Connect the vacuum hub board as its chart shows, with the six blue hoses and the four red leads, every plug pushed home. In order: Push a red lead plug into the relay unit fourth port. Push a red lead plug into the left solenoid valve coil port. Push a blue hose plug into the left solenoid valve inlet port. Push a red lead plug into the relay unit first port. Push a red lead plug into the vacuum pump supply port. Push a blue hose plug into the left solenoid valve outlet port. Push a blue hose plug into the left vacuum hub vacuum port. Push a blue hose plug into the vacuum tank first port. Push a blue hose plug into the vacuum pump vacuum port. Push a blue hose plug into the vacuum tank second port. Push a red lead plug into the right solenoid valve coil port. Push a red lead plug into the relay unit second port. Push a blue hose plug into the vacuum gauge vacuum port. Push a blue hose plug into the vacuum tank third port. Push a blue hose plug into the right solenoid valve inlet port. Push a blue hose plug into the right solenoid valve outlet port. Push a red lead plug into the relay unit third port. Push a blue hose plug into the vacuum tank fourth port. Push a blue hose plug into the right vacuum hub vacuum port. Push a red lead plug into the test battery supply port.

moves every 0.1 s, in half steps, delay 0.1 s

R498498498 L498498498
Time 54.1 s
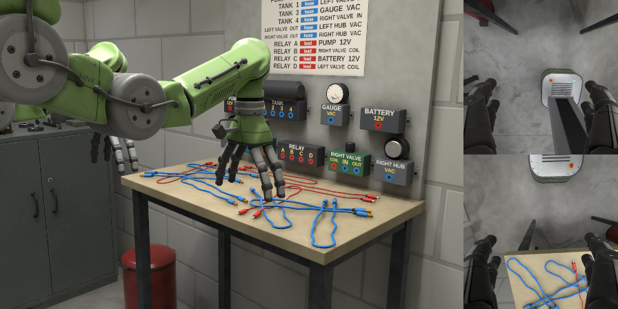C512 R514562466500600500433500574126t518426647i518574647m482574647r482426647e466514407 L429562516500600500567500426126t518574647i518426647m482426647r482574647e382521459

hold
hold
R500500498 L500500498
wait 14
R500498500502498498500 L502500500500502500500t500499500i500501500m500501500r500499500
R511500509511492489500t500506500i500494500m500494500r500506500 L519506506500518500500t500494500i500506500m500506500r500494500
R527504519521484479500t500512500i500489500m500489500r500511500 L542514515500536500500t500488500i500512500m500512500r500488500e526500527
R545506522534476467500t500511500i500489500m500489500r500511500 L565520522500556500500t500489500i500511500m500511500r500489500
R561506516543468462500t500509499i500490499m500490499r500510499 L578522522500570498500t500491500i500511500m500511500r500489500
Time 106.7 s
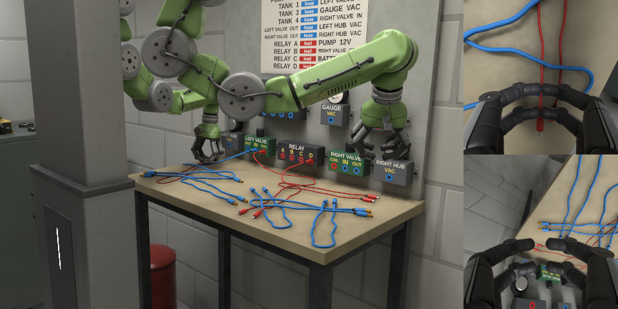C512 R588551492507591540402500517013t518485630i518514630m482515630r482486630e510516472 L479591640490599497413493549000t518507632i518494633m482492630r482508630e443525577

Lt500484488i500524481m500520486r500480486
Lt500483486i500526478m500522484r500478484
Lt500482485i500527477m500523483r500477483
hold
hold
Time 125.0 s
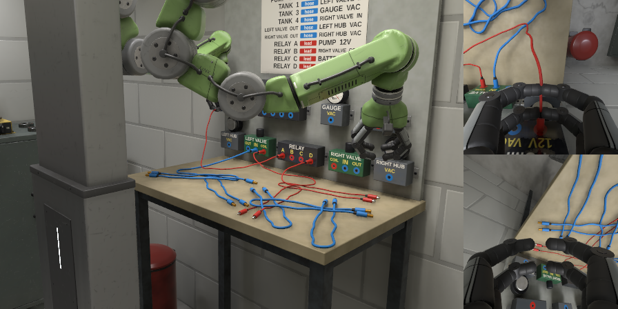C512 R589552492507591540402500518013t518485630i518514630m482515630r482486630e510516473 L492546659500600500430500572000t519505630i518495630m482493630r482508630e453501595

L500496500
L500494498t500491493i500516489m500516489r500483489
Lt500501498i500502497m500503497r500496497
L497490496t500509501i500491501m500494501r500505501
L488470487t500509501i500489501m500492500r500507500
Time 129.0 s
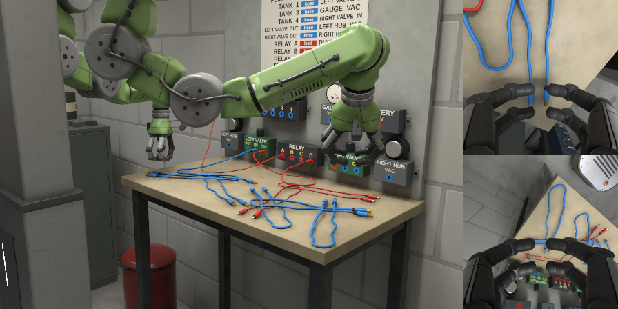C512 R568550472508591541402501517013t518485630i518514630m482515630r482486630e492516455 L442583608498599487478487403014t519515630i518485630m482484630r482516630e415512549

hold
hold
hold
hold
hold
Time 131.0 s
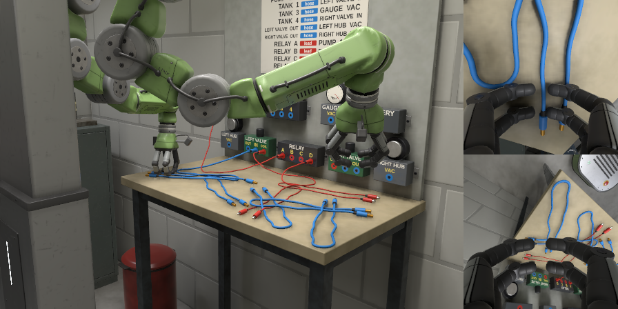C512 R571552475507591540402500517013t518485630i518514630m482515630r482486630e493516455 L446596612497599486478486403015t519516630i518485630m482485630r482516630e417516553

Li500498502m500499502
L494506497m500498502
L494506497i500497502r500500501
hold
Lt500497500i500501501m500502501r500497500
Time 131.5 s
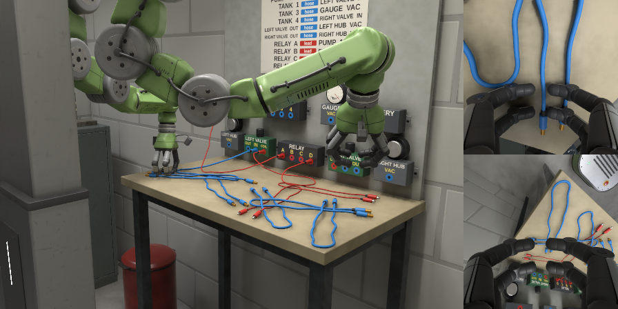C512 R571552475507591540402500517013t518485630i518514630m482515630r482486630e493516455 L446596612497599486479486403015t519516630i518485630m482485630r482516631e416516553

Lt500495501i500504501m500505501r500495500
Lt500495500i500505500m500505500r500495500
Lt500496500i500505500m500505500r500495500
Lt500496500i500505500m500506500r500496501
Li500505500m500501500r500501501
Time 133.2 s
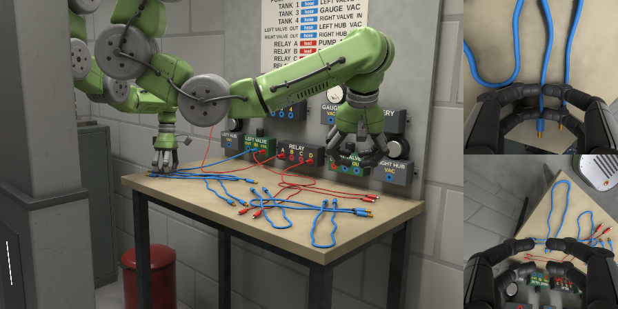C512 R571552475507591540402500517013t518485630i518514630m482515630r482486630e493516455 L445596612496599486479485403000t518508630i518493631m482492630r482509629e417516553

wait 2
L496488497
L496468497
L498444498t500485489i500522483m500521485r500480486
L498432498t500489493i500517488m500516490r500485491
L498438498t500491495i500513492m500513493r500489494
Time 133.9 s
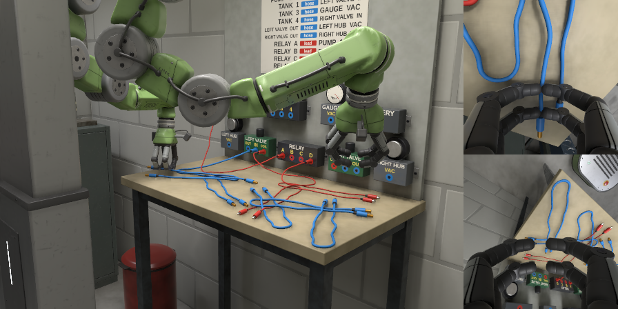C512 R571551475507591540401500517013t518485630i518514630m482515630r482486630e493516455 L445591612497599486479486403000t518508630i518493631m482492630r482509629e416514551

L498452498t500490493i500516489m500515491r500486492
L498472500t500490493i500515490m500514491r500487492
Lt500491495i500513492m500512493r500489494
hold
hold
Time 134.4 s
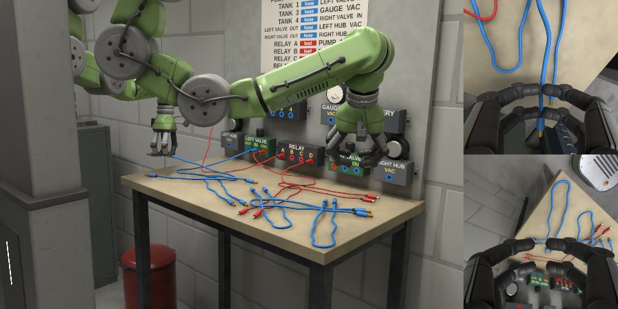C512 R571551475507591540402500517013t518485630i518514630m482515630r482486630e493516455 L445580612497599486479486403000t518508631i518493631m482492630r482509630e415510551

hold
hold
B507500500
B519500500
B533500500
B542500500
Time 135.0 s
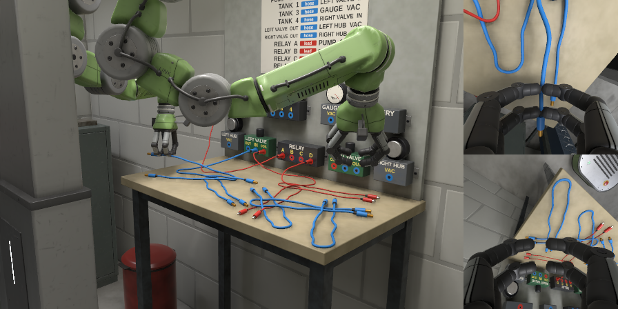C512 R572551476507591541402500517013t518485630i518514630m482515630r482486630e495516457 L446580613497599487479486403000t518508631i518493632m482492631r482510630e418510553

B545500500
B542500500
B532500500
B518500500
hold
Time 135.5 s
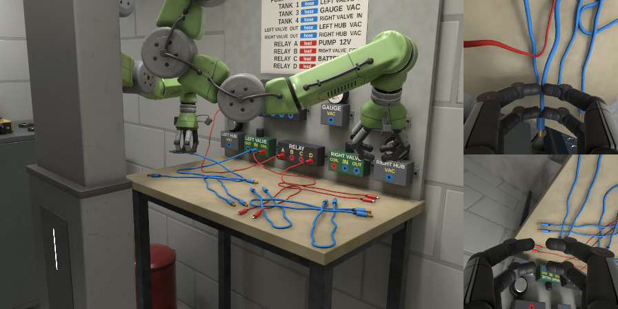C512 R589552493506592540401499517013t518485630i518514630m482515630r482486630e509516472 L463581630496599485479485403000t518508631i518493632m482492631r482510630e432510568

hold
L493496493
hold
hold
hold
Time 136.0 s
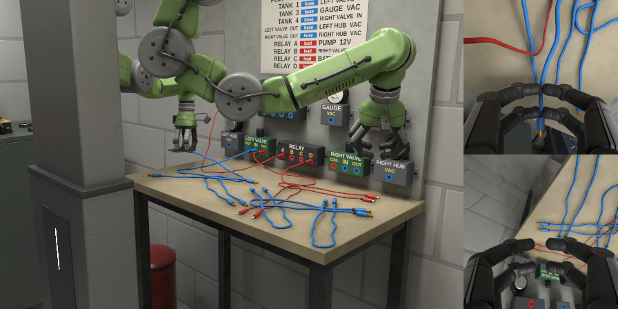C512 R587551491507591541402500517013t518485630i518514630m482515630r482486630e510516472 L461580628497599486479486403000t518508631i518493632m482492631r482510630e433510568

hold
hold
hold
hold
hold
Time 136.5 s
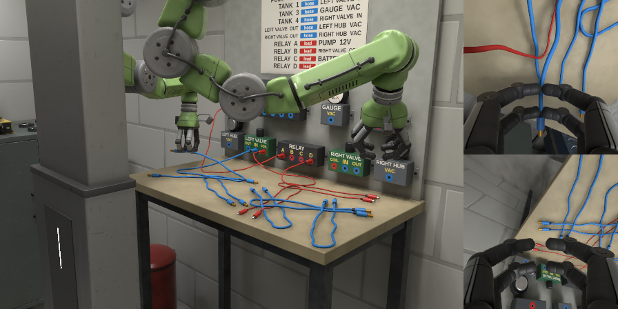C512 R589552493507591540401500517013t518485630i518514630m482515630r482486630e510516473 L463581630497599486479486403000t518508631i518493632m482492631r482510630e433510568

hold
hold
hold
hold
hold
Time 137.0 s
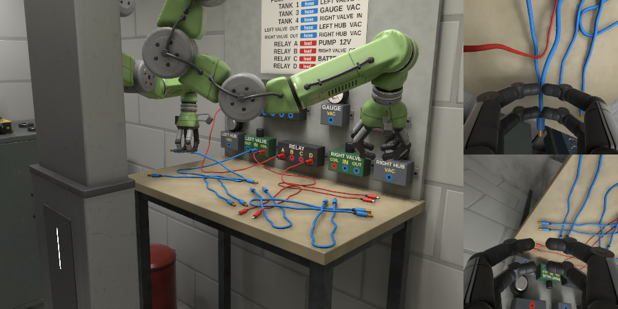C512 R589552493507591540401500517013t518485630i518514630m482515630r482486630e510516473 L463581630497599486479486403000t518508631i518493632m482492631r482510630e433510568

L502476502500518500500
L511452507500538500500
L524430511502560500500t500490493i500514490m500514491r500488492
L532424510502572498500t500491494i500513491m500513492r500489493
L541430507505578495500t500490494i500514491m500514492r500488493
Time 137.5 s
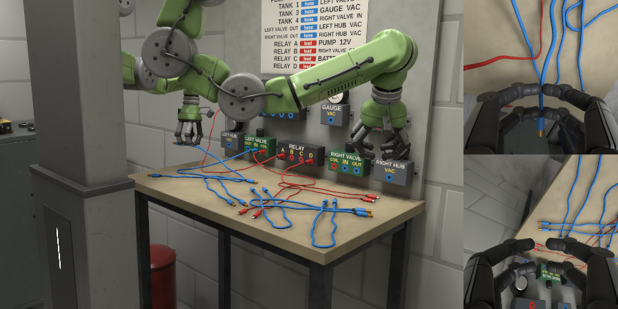C512 R588551493507591540402500517013t518485630i518514630m482515630r482486630e510516473 L465572631494599488456486411000t518508631i518493632m482492631r482510630e435507570

L550450497507578493500t500489492i500517488m500516490r500485491
L561472490507578489500t500487491i500519486m500518488r500483489
L571488485506578485500t500486490i500521484m500520486r500481487
L575496484506578481500t500484488i500523482m500522483r500479485
L575500486505578479500t500483487i500525480m500524482r500477483
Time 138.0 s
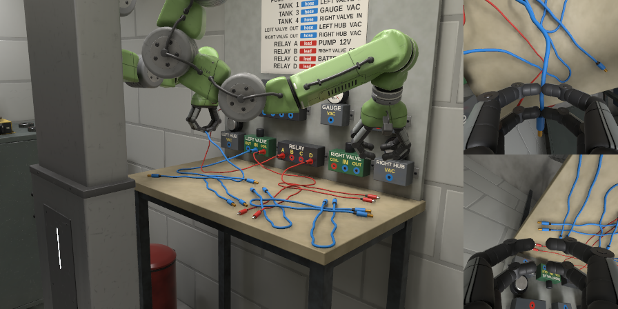C512 R588551492507591540402500517013t518485630i518514630m482515630r482486630e510516473 L480561631496600498408496460000t518508631i518493631m482492631r482509630e439507569

L569506491501578478500
Re500498500 L559518492498578482500m500524482e518524516
L544536496496578486500
L526554499497578490500
L513572508499576494500
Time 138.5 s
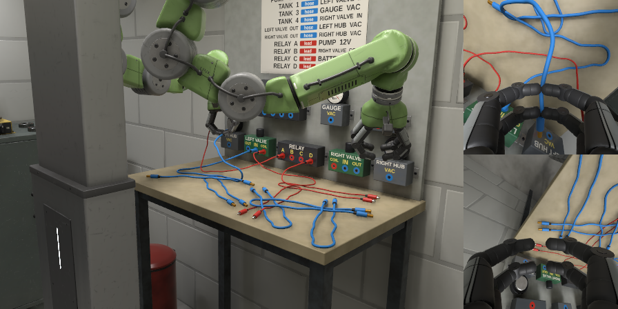C512 R589552493507591540401500517013t518485630i518514630m482515630r482486630e510516473 L497565629511599496405511529000t518508631i518493631m482492630r482509630e443512571

L511580519499570496500
L520562530500548498500
L529536535502524500500
L522514525
L507504509
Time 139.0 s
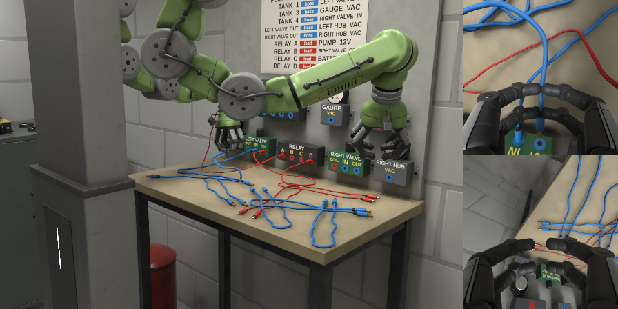C512 R588551493507591540402500517013t518485630i518514630m482515630r482486630e510516473 L503581635510599489431514570000t518508631i518493631m482492630r482509630e450516580

Lt500484488i500523482m500522484r500479485
Lt500488492i500518487m500517489r500484490
Lt500491495i500513492m500512493r500489494
hold
Lt500491494i500513491
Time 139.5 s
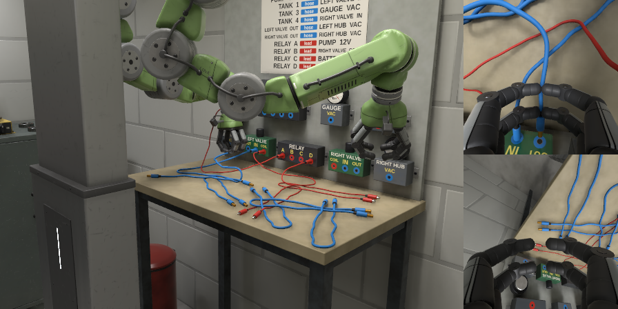C512 R588551492507591540402500517013t518485630i518514630m482515630r482486630e510516473 L504582636509599490431514571000t518508631i518493632m482492631r482509630e451515581

L500498502m500513492
hold
hold
hold
hold
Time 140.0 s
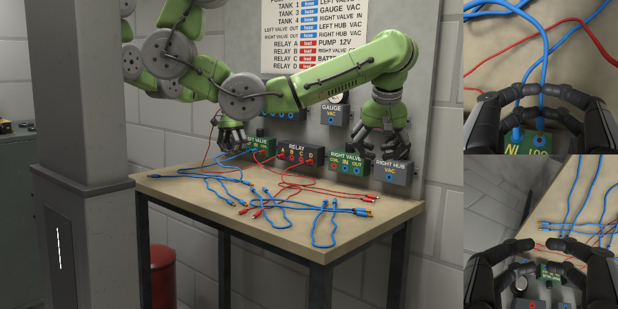C512 R589552493507591540401500517013t518485630i518514630m482515630r482486630e510516473 L504582636509599490431514571000t518508632i518493632m482492631r482509630e451515581

L507500505
L514502512498500498500
L516502514
L512500513
L509496509504500497500
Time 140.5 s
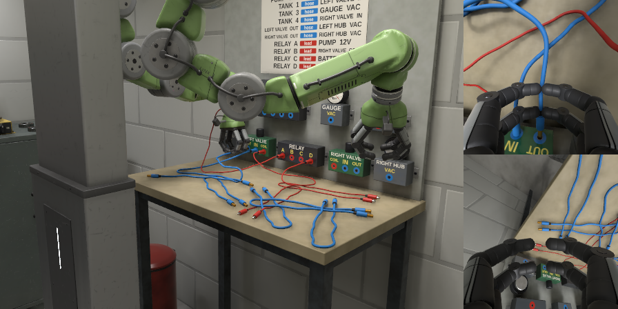C512 R588551493507591540402500517013t518485630i518514630m482515630r482486630e510516473 L506582638510599489431515571000t518508632i518493632m482492631r482509630e453514584

L507494507
L505494505504500497500t500490493i500515490m500514491r500487492
Lt500488492i500517488m500517489r500485490
Lt500487491i500519486m500519488r500483489
Lt500485489i500521483m500521485r500481486
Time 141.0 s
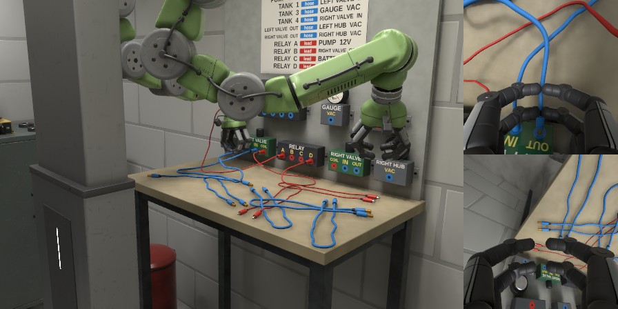C512 R588551492507591540402500517013t518485630i518514630m482515630r482486630e510516473 L507582640511599491431514571000t518508631i518493632m482492631r482509630e454513585

Lt500484488i500523481m500523483r500479484
Lt500482486i500525479m500525481r500477482
hold
L509490507502500498500
L514486512503500496500
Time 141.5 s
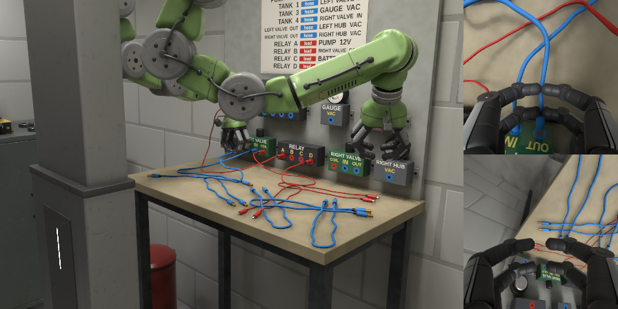C512 R588551492507591540401500517013t518485630i518514630m482515630r482486630e510516473 L507582640511599491431514571000t518508631i518493632m482492631r482509630e454513585

L520484515
L520486517t500483487r500476482
L525484521
L527482525
L530482526
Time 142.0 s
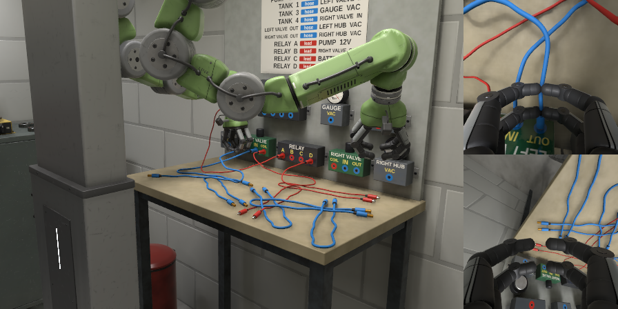C512 R588551492507591540401500517013t518485630i518514630m482515630r482486630e510516473 L509581641511599491431514571000t518507631i518493632m482492631r482510631e455512587

L532478528
L525482521
L514488514
L503494506
L496496499m500525480
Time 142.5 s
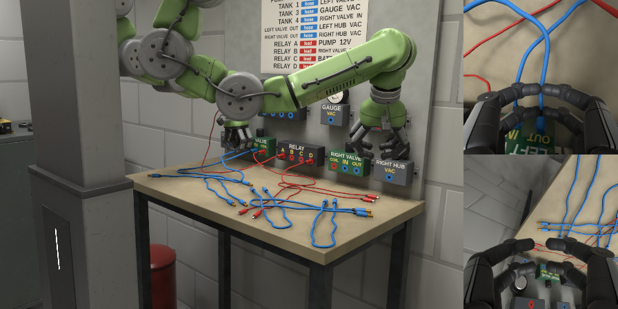C512 R588551492507591540401500517013t518485630i518514630m482515630r482486630e510516473 L510581641511599491431514571000t518507631i518493632m482492631r482510631e456511587

L496498497
hold
hold
hold
Lt500486490i500521484m500520485r500480486
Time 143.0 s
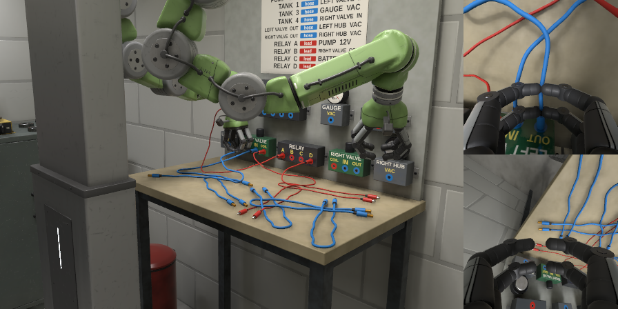C512 R589552493507591540402500517013t518485630i518514630m482515630r482486630e510516473 L510582641513599492431514571000t518507631i518493632m482493631r482509631e454513585

Lt500485489i500523483m500522484r500479485
Li500522484m500521485r500480486
Lt500488492i500518487m500518488r500483489
Lt500486490i500521485m500520486r500481487
Lt500485489i500523483m500522484r500479485
Lt500486490i500521485m500520486r500481487
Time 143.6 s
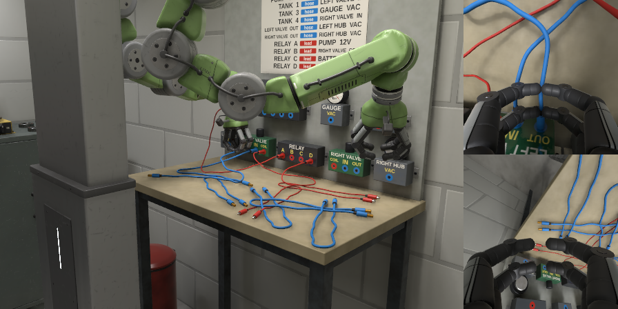C512 R589552493507591540402500517013t518485630i518514630m482515630r482486630e510516473 L509582641512599492431514571000t518508631i518493632m482493631r482509631e454513585

Lt500485489i500523483m500522484r500479485
Lt500482486i500526479m500525480r500476481
hold
hold
L496496499t500484488i500524481m500523482r500477483
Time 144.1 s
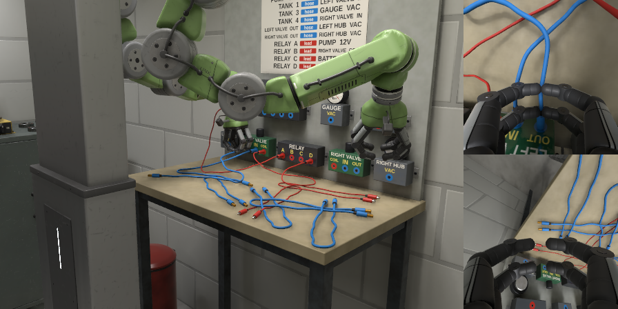C512 R589552493507591540402500517013t518485630i518514630m482515630r482486630e510516473 L509582641512599492431514571000t518508631i518493632m482493631r482509631e454513585

L496494499t500491492i500515488m500514489r500486489
Lt500502498i500500497m500500497r500498497
L494488497t500507499i500492499m500493499r500505499
L484470488t500507500i500491500m500493500r500506500
L473448479m500493501
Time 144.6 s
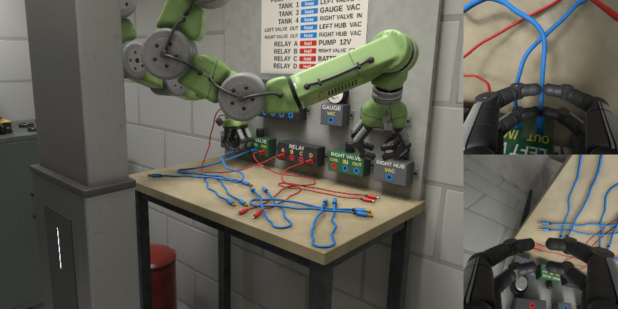C512 R589552493507591540401500517013t518485630i518514630m482515630r482486630e510516473 L509581641512599492431514571003t518511630i518491630m482490630r482510630e454513585

L462426469t500502500i500497500m500497500
L457408465r500501500
L454396476500500502500t500499500m500501500
L448398489501500506500
L420428492503500510500
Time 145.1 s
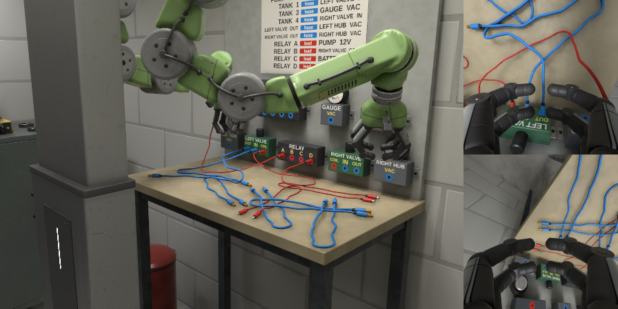C512 R588551492507591540401500517013t518485630i518514630m482515630r482486630e510516473 L500561634513599494431514571015t518516630i518485630m482485630r482515631e447510577

L392464490506500513500
L378500490506500515500
L386524491506500515500
L422546492504500512500
L461552495
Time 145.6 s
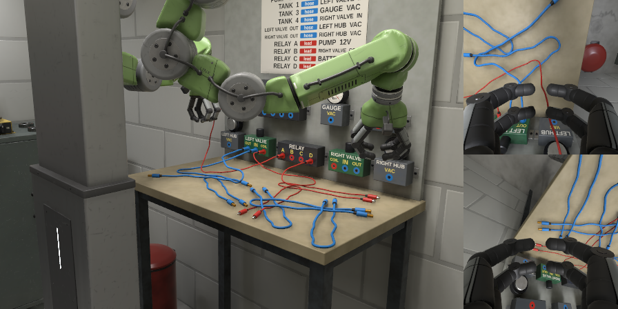C512 R588551493507591540401500517013t518485630i518514630m482515630r482486630e510516473 L475554632503600499430503571014t518515630i518485630m482485631r482515630e436509568

L486538498
hold
hold
hold
hold
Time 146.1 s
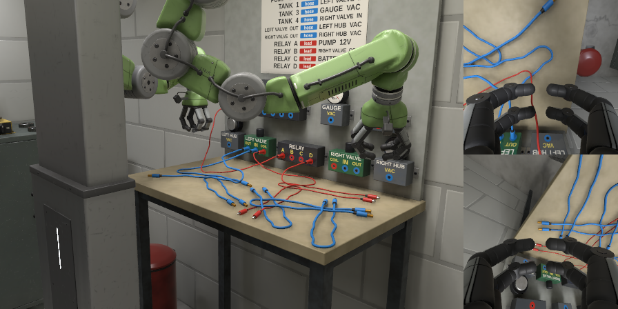C512 R589552493507591540401500517013t518485630i518514630m482515630r482486630e510516473 L470561632500600499430501571014t518515630i518485630m482485631r482515630e434514565

hold
hold
hold
hold
B497500500
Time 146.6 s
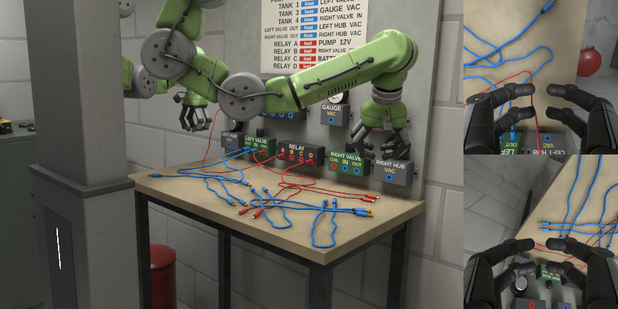C512 R588551493507591540402500517013t518485630i518514630m482515630r482486630e510516473 L470561631500600499430501571014t518515630i518485630m482485631r482515630e434514565

B487500500
L496498497 B472500500
B457500500
B445500500
B439500500
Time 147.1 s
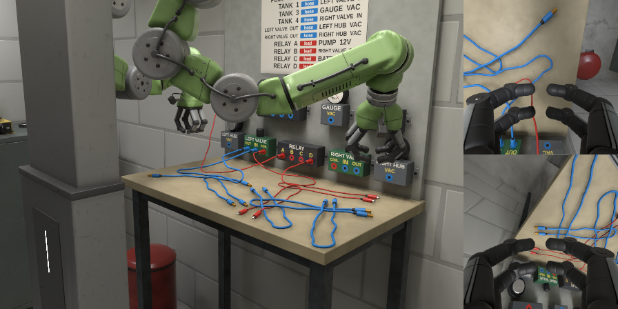C512 R583552487506592540401499517013t518485630i518514630m482515630r482486630e503516466 L464562625500600499430501571014t518515630i518485630m482485631r482515630e426514558

B437500500
B441500500
B448500500
B460500500
B474500500
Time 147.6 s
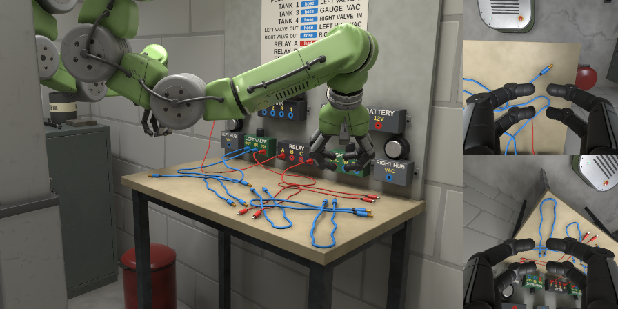C512 R559551463507591541402500517013t518485630i518514630m482515630r482486630e482516444 L440560602501600500430501571014t518515630i518485630m482485631r482515630e405514537

B489500500
hold
hold
hold
hold
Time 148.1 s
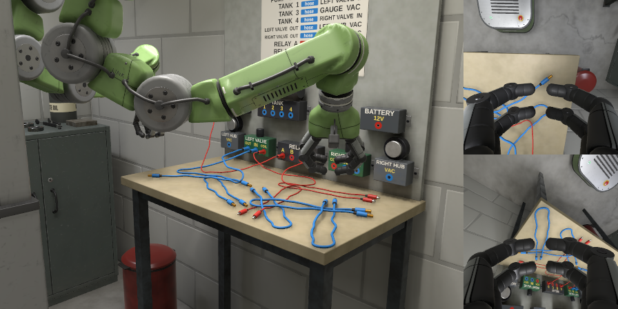C512 R555552459507591540401500517013t518485630i518514630m482515630r482486630e477516439 L437561598500600499430501572014t518515630i518485630m482485631r482515630e400514532

hold
hold
hold
hold
hold
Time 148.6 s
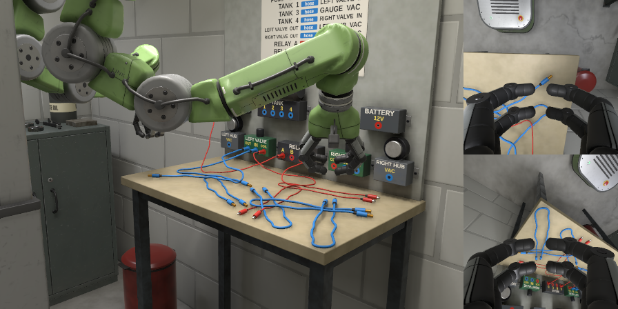C512 R554551459507591540402500517013t518485630i518514630m482515630r482486630e477516439 L436561598500600500430501571014t518515630i518485630m482485631r482515630e400514532

hold
L502518500500486500500
L504534497500468500500
L508540497500446500500
L512532496502428500500
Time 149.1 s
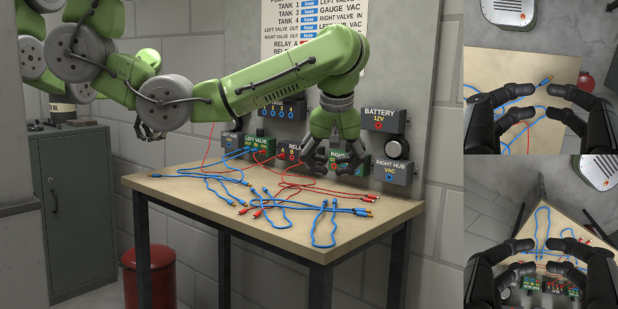C512 R555552460507591540401500517013t518485630i518514630m482515630r482486630e477516439 L437564598500600499426501567014t518515630i518485630m482485631r482515630e400515532

L514526498502420500500
L514522498500418500500
L514518500500418500500
L514518502502418500500
L512518502502418500500
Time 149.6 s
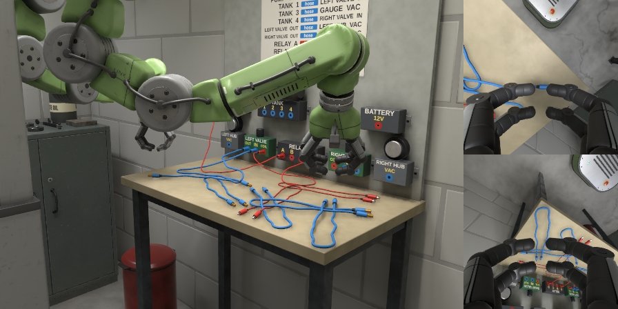C512 R555552459507591540401500517013t518485630i518514630m482515630r482486630e477516439 L441572598500600499400500500014t518515630i518485630m482485631r482515630e401514532

L511518505500418498500
L511518507500418498500
L511518509500418500500
L511518511502418500500
L510520511502420500500
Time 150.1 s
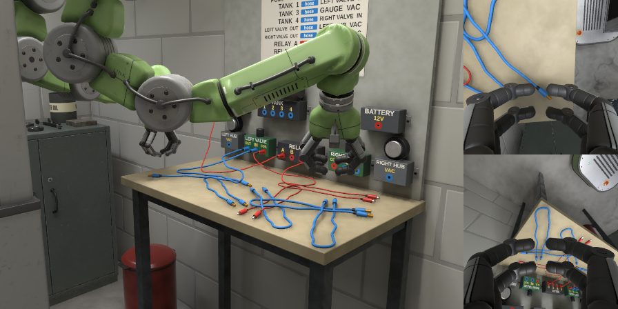C512 R555551459507591540402500517013t518485630i518514630m482515630r482486630e477516439 L445577600500600500426500433014t518515630i518485630m482485631r482515630e404512535

L508524511500422500500e510502513
L506528511500426500500e510504515
Re502500500 L506534511500442500500e508508515
L505534509502460498500
L501524506502480498500
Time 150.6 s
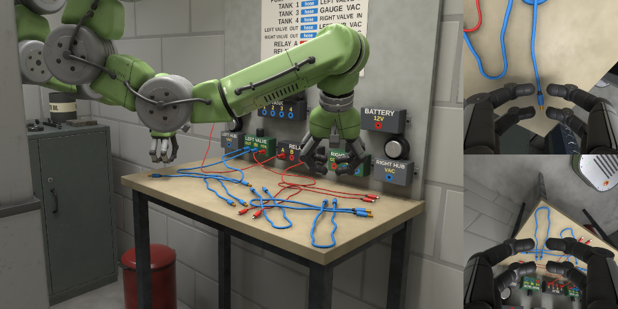C512 R555551459507591540402500517013t518485630i518514630m482515630r482486630e477516439 L447584603500600500482499402014t518515630i518485630m482485631r482515630e406512539

L498508502502492500500
hold
hold
hold
hold
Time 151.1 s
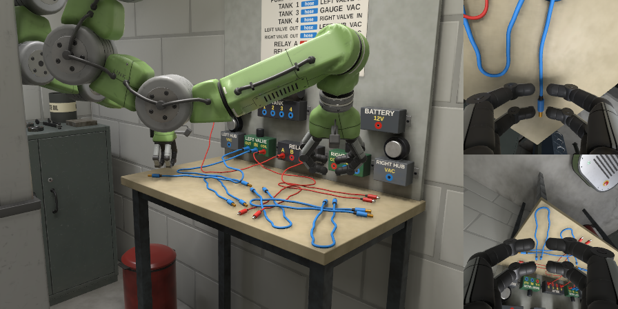C512 R555551459507591540401500517013t518485630i518514630m482515630r482486630e477516439 L447587604500600500492500400014t518515630i518485630m482485631r482515630e407513539

Re498490500 L498524498t500501500m500499500e503496506
L497546496498502500500
L497552496
L498542498
L498522500
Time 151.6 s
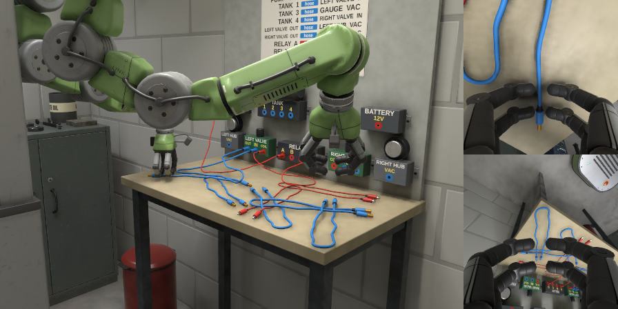C512 R555552459507591540401500517013t518485630i518514630m482515630r482486630e476515439 L447596603499600499491499400015t518516631i518485630m482484631r482515630e407514541

L498506498
Li500499501
hold
Lt500498501i500502501m500502501r500498501
Lt500495500i500504500m500504500r500496500
L496504499i500505500m500505500r500495500
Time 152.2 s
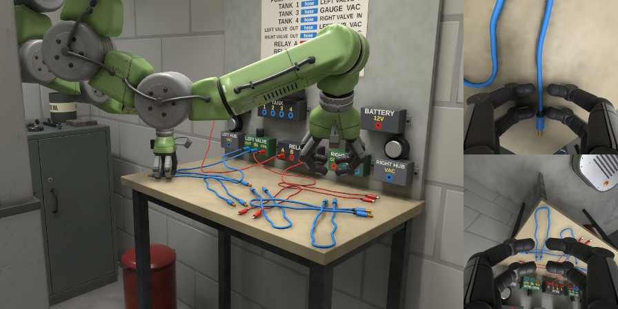C512 R555552459507591540401500517013t518485630i518514630m482515630r482486630e476515439 L447597604500600500490500400013t518514631i518486630m482485631r482515631e408515541

Lt500496500i500505500m500505500r500495500
L496502499500500498500t500497500i500504500m500504500r500495500
Lt500497500i500504500m500499500r500501500
L497504496500500500500t500496500i500505500
Lt500496500i500505500
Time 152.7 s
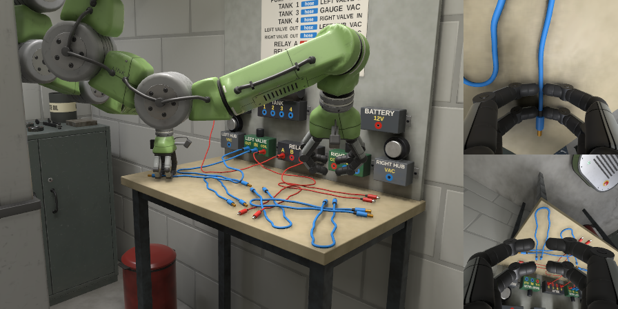C512 R555552459507591540401500517013t518485630i518514630m482515630r482486630e476515439 L447597604501600500490500400003t518509631i518490631m482489630r482511631e407515541

Lt500501500i500501500r500499500
L496504497t500495496i500510494m500510495r500490495
Lt500488492i500519487m500519489r500481489
Lt500484488i500524481m500523483r500477483
Li500524482m500522484r500478484
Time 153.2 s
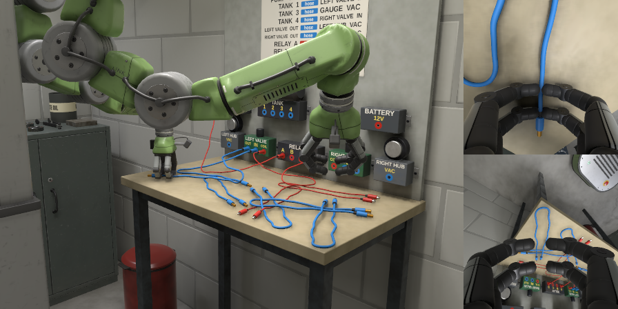C512 R555552459507591540401500517013t518485630i518514630m482515630r482486630e476515439 L447597604500600500491500400000t518508630i518491630m482490629r482509629e407515540

Lm500522485
Li500524483r500479485
L498498498
L498484498
L498464498t500487491i500522485m500520487r500481487
L500440500t500490494i500517490m500515492r500486492
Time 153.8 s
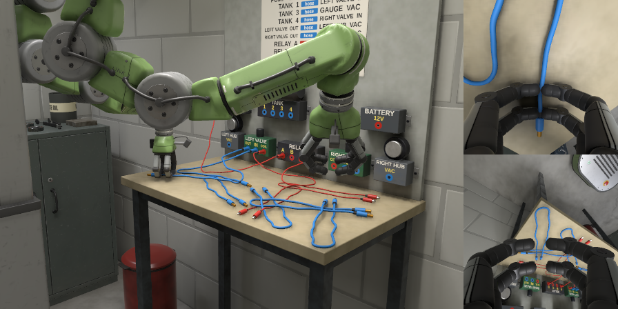C512 R555552459507591540401500517013t518485630i518514630m482515630r482486630e476515439 L447595604500600500490500400000t518507629i518491630m482491629r482508629e407515540

L498430500t500493496i500512493m500510495r500491495
L498434500i500513493m500512494r500489494
L498450498t500490494i500516490m500514491r500486491
L500472500t500491494i500515491m500513492r500487492
Lt500493496i500512493m500511494r500490494
